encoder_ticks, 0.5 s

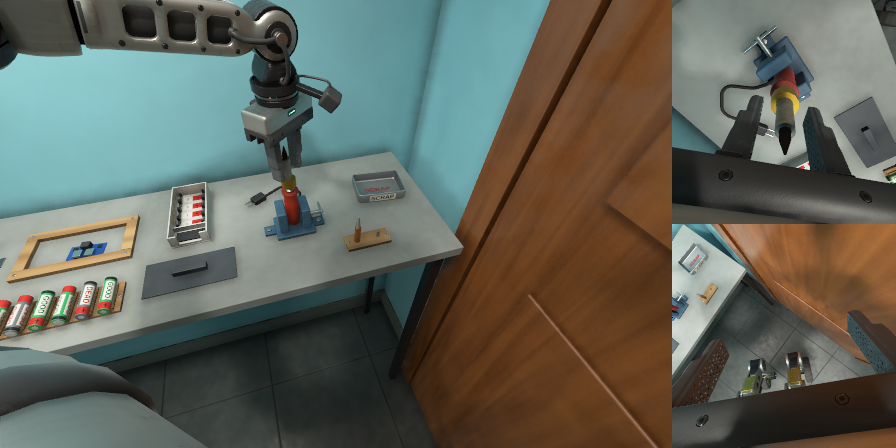R joints 11 140 56 103 -38 98 -129, 253 -190 554, 50 0 -87, 0 -100 0, 110. L joints 112 52 -121 90 -76 77 117, 484 305 152, 0 0 -100, -99 11 0, 38. Torso joints 420. Base. Head 25 46. Camera 113 34 474, 63 30 -72, 43 -90 0
2176,3640,2683,3223,1617,3168,577,110,3325,2635,673,3075,1184,2925,3380,38,420,0,0,2048,2337,2571

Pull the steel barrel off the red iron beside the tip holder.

2176,3640,2683,3224,1617,3167,577,110,3324,2635,673,3075,1182,2926,3368,4,420,0,0,2048,2337,2571
